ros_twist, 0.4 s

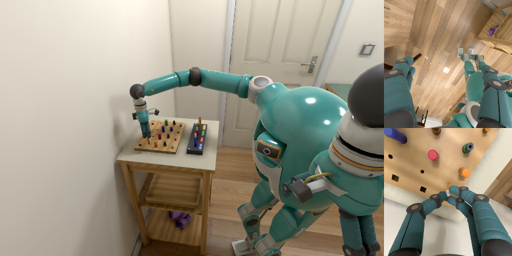R 580 -372 927, -3 5 -100, -10 99 5, 1, tips 0 -10 146, 12 10 147, -12 5 147. L 317 371 1203, 0 0 -100, 0 -100 0, 126, tips 0 75 145, 12 -74 147, -12 -74 147. Base. Camera 562 499 1525, -21 -81 -55, -97 26 -1

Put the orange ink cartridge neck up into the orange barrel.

right_twist: {linear: {x: -0.027, y: -0.007, z: 0.072}, angular: {x: 0.00, y: 0.00, z: 0.00}}
right_gripper: {position: 0.000}
right_thumb: {thumb_x: 0.000, thumb_y: 0.003, thumb_z: -0.002}
right_index: {index_x: 0.000, index_y: -0.006, index_z: -0.001}
right_middle: {middle_x: 0.000, middle_y: -0.004, middle_z: -0.002}
left_twist: {linear: {x: 0.000, y: 0.000, z: 0.000}, angular: {x: 0.00, y: 0.00, z: 0.00}}
left_gripper: {position: 0.126}
left_thumb: {thumb_x: 0.000, thumb_y: 0.000, thumb_z: 0.000}
left_index: {index_x: 0.000, index_y: 0.000, index_z: 0.000}
left_middle: {middle_x: 0.000, middle_y: 0.000, middle_z: 0.000}
cmd_vel: {linear: {x: 0.000, y: 0.000}, angular: {z: 0.000}}
